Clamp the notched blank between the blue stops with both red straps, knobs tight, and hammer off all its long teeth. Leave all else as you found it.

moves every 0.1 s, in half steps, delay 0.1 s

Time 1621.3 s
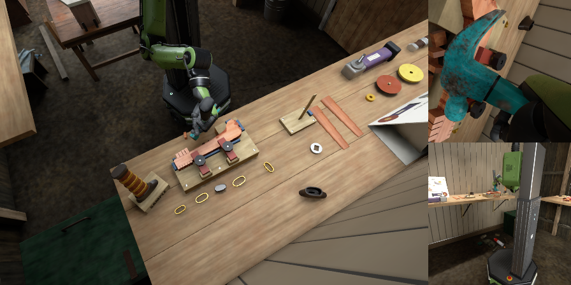C565 R483665336447540425585529455000t513559615i521545618m506542567r490540561e442666428

Rt498483508i498521508m500502497
Rt499484506i499520507
Rt500486505m500503498r500501498
Rt501497501i500503501m500503500
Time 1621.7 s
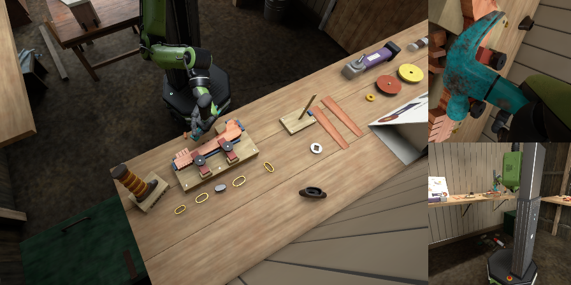C565 R483665336447540425585529455000t511545621i520565625m506542566r490540560e442666428

Rt503517492i502481493m500502501r500502499
Rt506533482i504466483m500502500r500501499
Rt507533479i504466480m500502499r500501498
Rt507521487i504478488m500501497
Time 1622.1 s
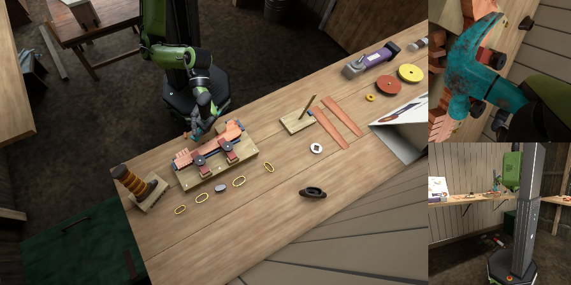C565 R483665336447540425585529455000t509555617i517553620m506543567r490540561e442666428

Rt507513493i504491497
Rt506505497i503503503
Rt504498501i501509505r500501497
Rt501490504i497516506
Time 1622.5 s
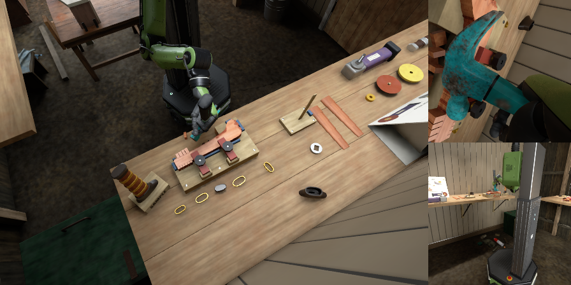C565 R483665336447540425585529455000t512555616i523549620m506542566r490540561e442666428

Rt500487505i497516506m500501497
Rm500502499
Rt502505498i500493498m500503501r499501499
Rt505524488i503474488
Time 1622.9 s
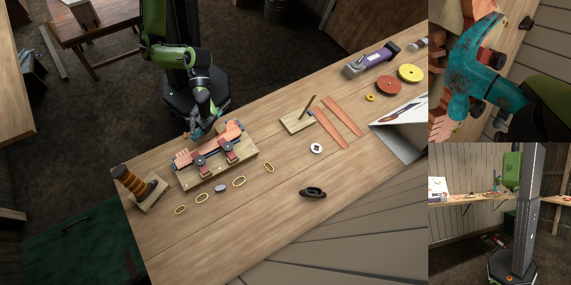C565 R483665336447540425585529455000t512544621i519566626m506542565r491540560e442666428

Rt507535478i505463478m500502500
Rt505526484i499475485m500501499r500501498
Rt502510495i499497500m500501498
Rt504504499i501504503m500501498r500501497
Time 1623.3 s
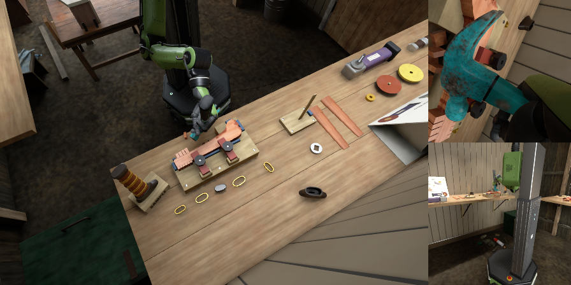C565 R483665336447540425585529455000t510559615i520542615m506542566r490540560e442666428

Rt503499501i501509505
Rt499491505i498515507
Rt498484507i498520508
Rm500502498
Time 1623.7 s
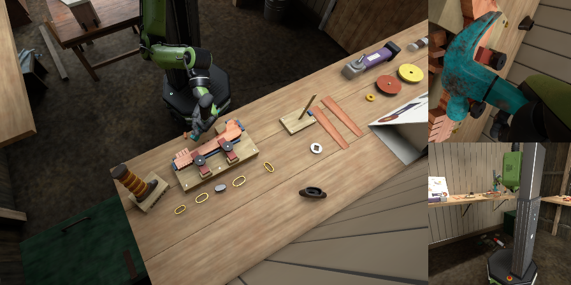C565 R483665336447540425585529455000t512557616i520548620m506542567r490540560e442666428

Rt499486505i500517506m500503499r500501498
R532494525508504489500m500504500r500502499
R575486564518508471500t502514494i502485495m500503501r500502500
R607474597525510458500t506530484i504468485
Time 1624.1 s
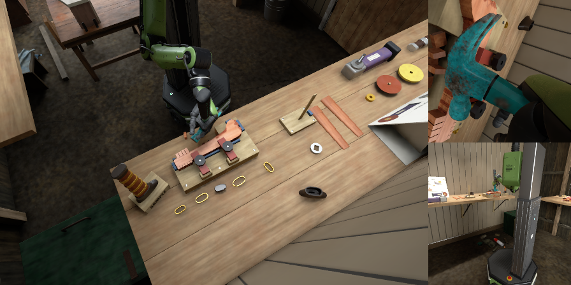C565 R487665339448545428585526455000t511543621i520566626m506543567r490540561e447667429

R614464612527510454500t507534478i504464478m500502498r500501498
R605458617529510455500t507524484i507475485m500501497
R596454621531510457500t507516490i504484492
R538488546515504487500t505507496i503502503
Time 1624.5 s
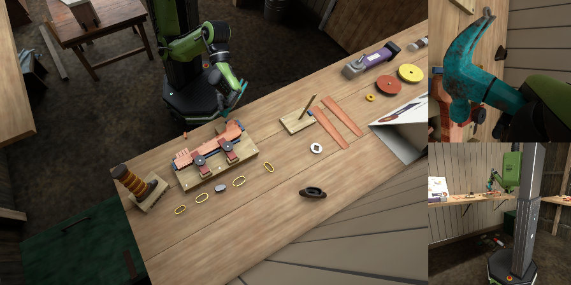C565 R509660362461571442587507452000t509556616i519545617m506542567r490540561e465669433

R441554409486488538500t504500500i502509506r500501497
R351604309466478577500t503493503i502515507
R295606292464472591500t501488505i499517507m500501497
R295578331467472583500i499513504m500502498r500501497
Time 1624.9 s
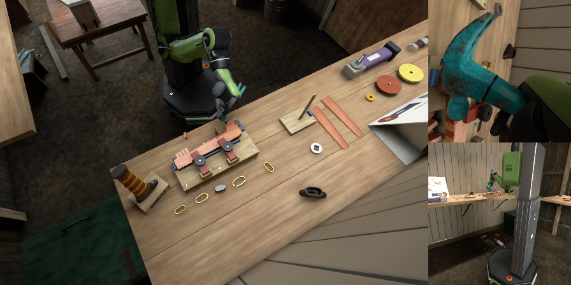C565 R492671341448551431586529457000t511551618i521558624m506542566r491540560e447667429

R441514458489490526500t501500501i499498499m500503500r499501499
R609460587514512458500t504520491i502477490r499501498
R651422612518518440500t507534480i505465480m500503501r499501499
R559424552507512475500t506530480i503470481m500502499r500501498
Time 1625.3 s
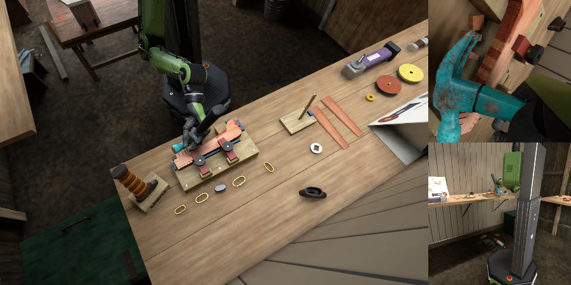C565 R481674333445541427583537459000t512550619i522557624m507539569r490539561e444667429

R477446493497506505500t505518489i502484492m500501497
R463476480t506511494i504496500
Rt505504498i503503504r500501497
Rt503497501i502509505
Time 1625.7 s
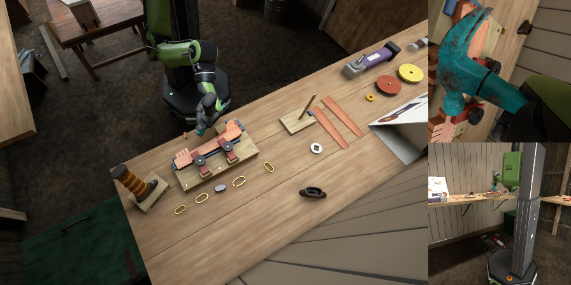C565 R485664338445546430583531455000t510555617i521548620m507541567r490539561e448664427

Rt500489504i497516506
R505496505500500498500t500489504r500501497
Ri499508502m500502499r500501499
Rt501504499i500494498m499503501r499502500
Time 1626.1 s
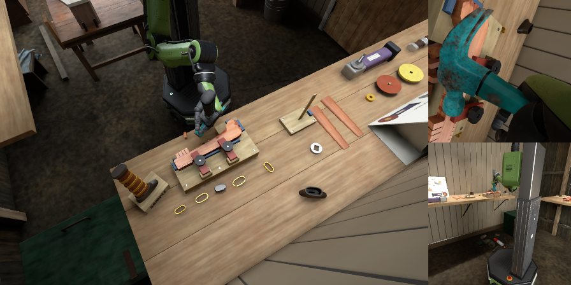C565 R486663339445545430584531455000t511545621i519565627m507541566r491539560e447665427

Rt504522490i503476489
Rt507535479i505463478m500502500
Rt506528482i501472482m500501498r500501497
R505496503t504513492i499491496
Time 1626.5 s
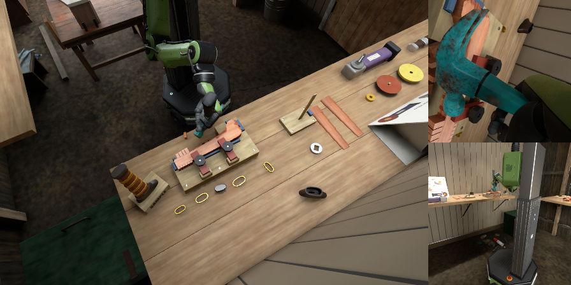C565 R486663339445545430583531455000t512558615i520544617m506542568r490540561e447665427

Rt504507497i502501503m500501498
Rt504501500i502508506
Rt503494502i502514507r500501497
Rt499487505i499518508
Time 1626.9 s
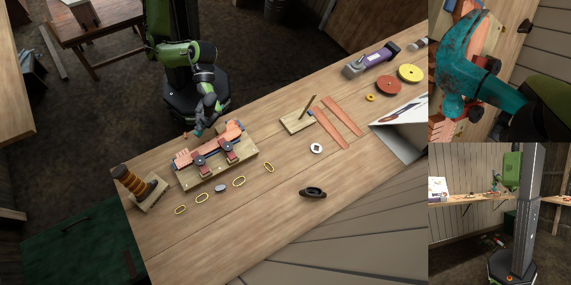C565 R486663339445545430584531455000t512556616i521547620m506541568r490539561e447665427

Rt499487504i499517506
Ri500511503m500503499r500501499
Rt502509497i502489496m500503501r499502500
Rt505526488i503470486m500503500
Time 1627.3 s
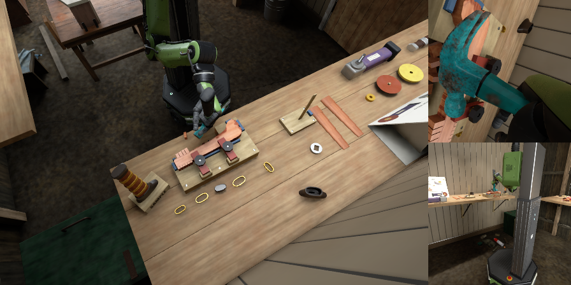C565 R486663338445545430584531455000t511544620i520565627m506541567r491539560e447665427

Rt507535479i504463477m500502499r500501498
Rt507526483i508473483m500501498
Rt508518489i506482491m500501497
Rt505509495i503501503r500501497
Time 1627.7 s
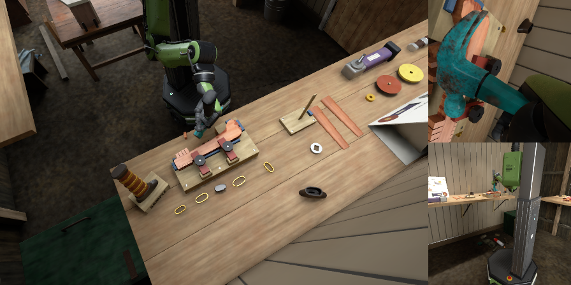C565 R486663338445545430584531455000t509556616i519543617m506542567r490539561e447665427

Rt504503499i503508506
Rt503496502i502513507r500501497
Rt501489504i499517507m500501497
Rm500502498
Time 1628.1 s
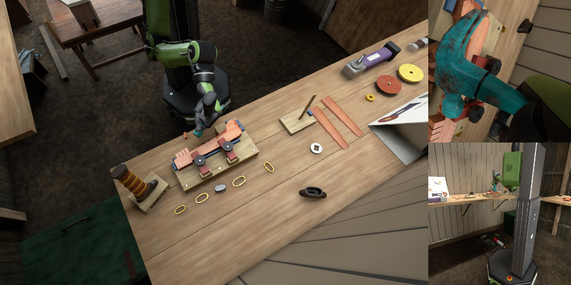C565 R486663339445545430584531455000t511551618i521556625m507541567r491539560e447665427

Rt501498501i499501500m500503500r499501499
Rt504518493i502479491r499502500
Rt507532482i505465480
Rt506531480i503468479m500502499r500501498
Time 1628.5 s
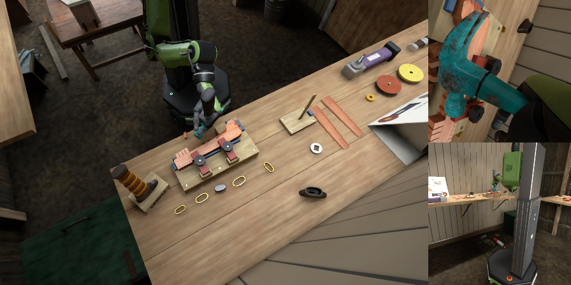C565 R486663339445545430584531455000t512550619i522558625m507541567r490539560e447665427

Rt505520487i503481489m500501497
Rt506513492i504492497
Rt505506496i504500502r500501497
Rt503499500i501507504
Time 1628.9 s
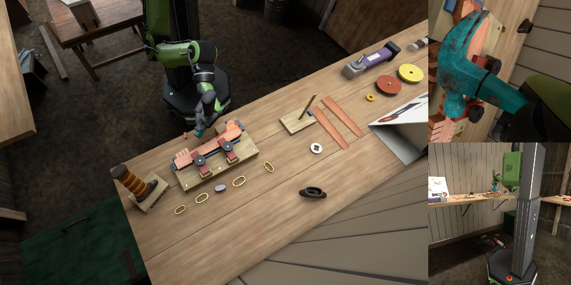C565 R486663339445545430584531455000t512556616i522546619m507541566r491539560e447665427

Rt499490504i495517507
Rt499489504i496515505r500501497
Rm500502499r499501499
Rt502508497i501490496m499503501r499502500
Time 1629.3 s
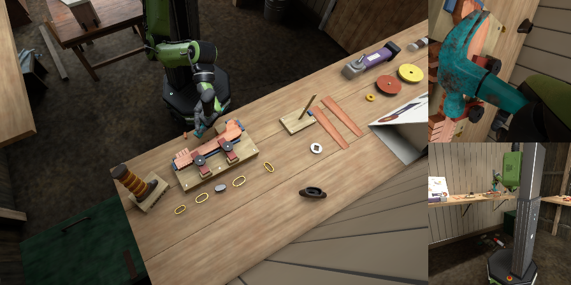C565 R486663339445545430584531455000t512548619i520562626m507541566r491539559e447665427

Rt505526488i503471486
Rt507535479i505464477m500502500
Rt506524486i506474486m500501497r500501497
Rt507515491i506484493
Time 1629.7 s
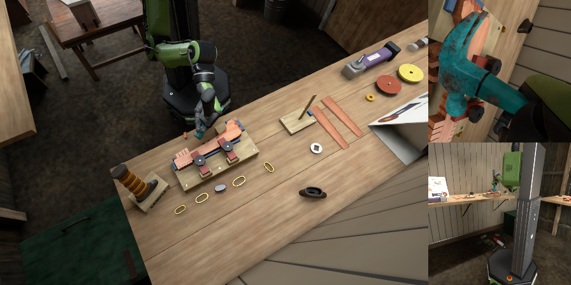C565 R486663339445545430583531455000t508554617i517553621m506542567r490539561e447665427

Rt506507496i503499501
Rt503499500i499509505
R526490522507506487500t500490504i495518507r500501497
R557482552516516469500t500488505i496516506
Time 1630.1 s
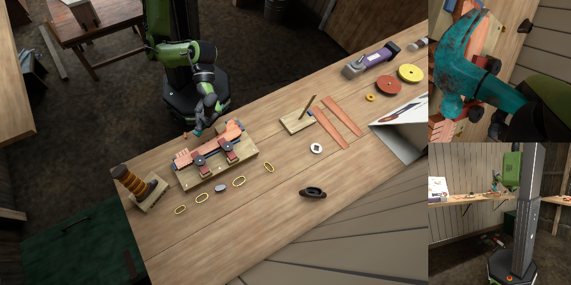C565 R486663339445546430584531454000t511554617i521551622m506541566r490539560e448665427

R579470575525524456500t501490504i498512504m500502499r500501498
R584464582527526454500t501504499i500494498m500503501r499502500
R577460583527526454500t504523489i503474488
R571458584527526456500t507535478i506463477m500502500
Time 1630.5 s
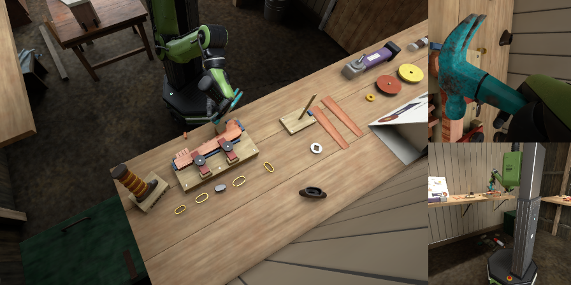C565 R501659354452571448582514445000t513548619i520560625m506542567r490539561e462664427

R511498508512510492500t506528481i500472482m500501498r500501497
R416564387489482547500t503514492i499495499m500501497
R328612309475464585500t504507497i501502503m500501498
R277612300473460596500t502501501i500508505
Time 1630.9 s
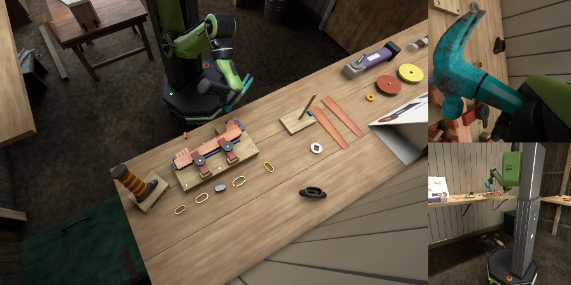C565 R500661352450572452580518443000t512559615i520542616m506541567r490540561e461663426

R303576354478466579500t498493503i496515506
R471506484495494513500t498486506i497518507r500501497
R639444593510518449500t499487505m500501497r500501497
R650416597509520443500t500488504i499516506m501502498r500501498
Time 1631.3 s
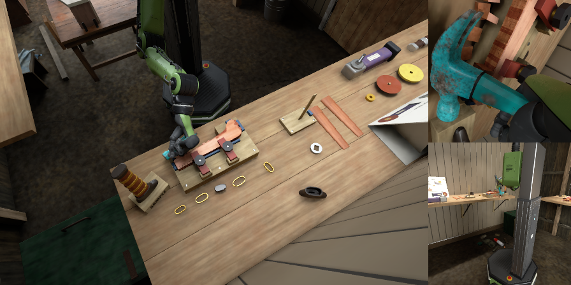C565 R471674327436543436577543452000t511554617i520550621m506540569r490539560e447662424

R560424538499510475500m501504500r500502500
R493454495495504497500t501501500i500498500m500504501r499502500
R480484486t504519492i503478491
R495500493502500500500t506533481i505464480m500502499
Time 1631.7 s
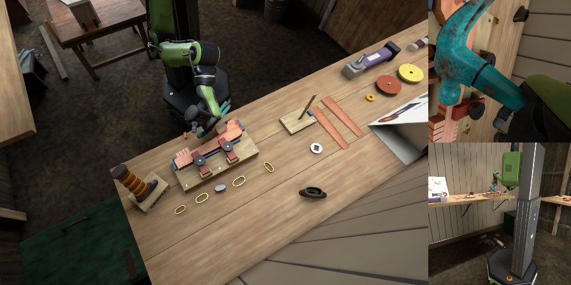C565 R484662336440553440580529447000t511544621i519565627m506542568r491539561e451660423

Rt507531480i503467479m500501497r500501498
Rt506520487i502481489m500501497
Rt506513493i504492498r500501497
Rt505506497i503500502
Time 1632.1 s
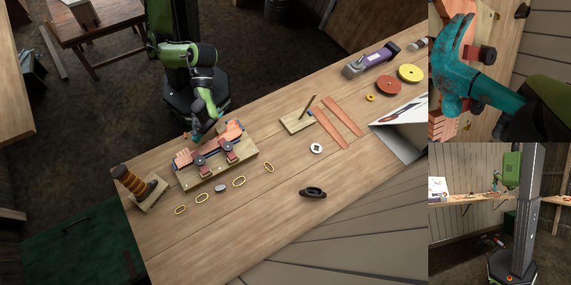C565 R483662335440553440579530447000t509556616i518547619m506542569r490539561e451660423

R504498501t502499500i500506504r500501497
Rt500490503i495516506
Rt500489504i496514505
hold
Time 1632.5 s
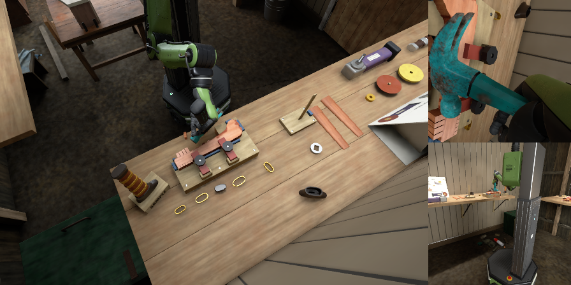C565 R483662334440553440579530447000t511553617i521555624m506541568r490539561e451660423

Rt501506498i500491497m500503499r499502499
Rt504524488i503472487
Rt507535478i506463477m500502499r500501499
Rt506526484i508473484m500501497r500501497
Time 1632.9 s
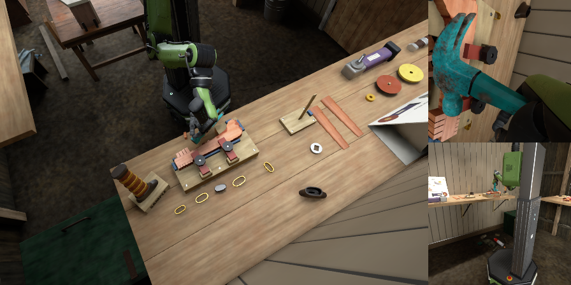C565 R482662334440553440579530447000t511552618i516557623m507542568r490539561e451660423

Rt506517491i504481491
Rt506509495i504492497
Rt505501499i503500501r500501497
Rt503493502i501507503m500501497
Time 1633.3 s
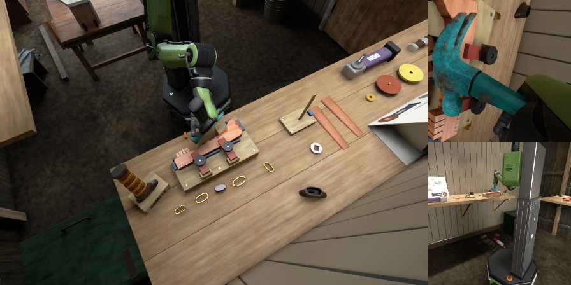C565 R482662334440553440579530447000t511552618i519556623m507541568r491539561e451660423

Rt501490503i498510504m500501497
Ri499507502m500501499r499501498
Rt502506498i501491497m500502500r499502500
Rt504525488i502471486
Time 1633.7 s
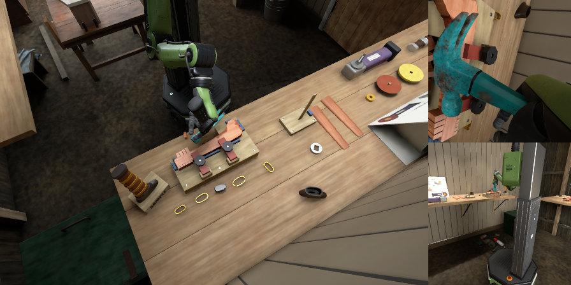C565 R483662334440553440579530447000t512544620i518566627m507541567r491539560e451660423

Rt507536478i506463477r500501499
Rt506528482i506471482m500501498r500501497
Rt507519489i506480490m500500497
Rt507511493i505489496r500500497
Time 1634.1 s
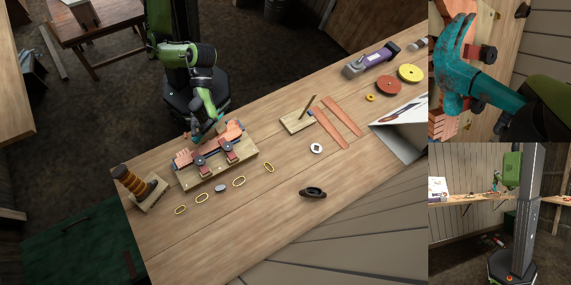C565 R483662334440553440579530447000t509554617i517554621m507541567r491539561e451660423

Rt506504497i504497500
Rt504496501i502504503
Rt500488504i496512505m500500497r500501497
Rm500501498r499501498
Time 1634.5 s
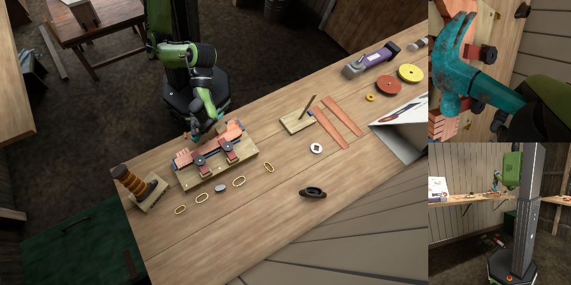C565 R483662334440553440579530447000t512552617i521556624m507540567r491538560e451660423

Rt501496502i499503500m500502500r499502500
Rt503517493i502481491m500503502
Rt506533483i505465481m500503501
Rt506533480i504467479m500501499r500501498
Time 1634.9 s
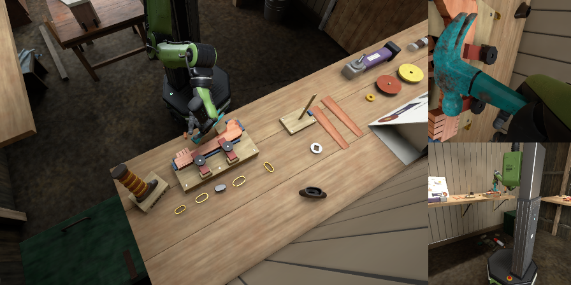C565 R483662334440553440579530447000t513551618i520557623m507541568r490539561e451660423

Rt506523486i504475486m500500497
Rt507515491i505484493m500500497
Rt507508495i504493498r500500497
Rt504499500i499505503
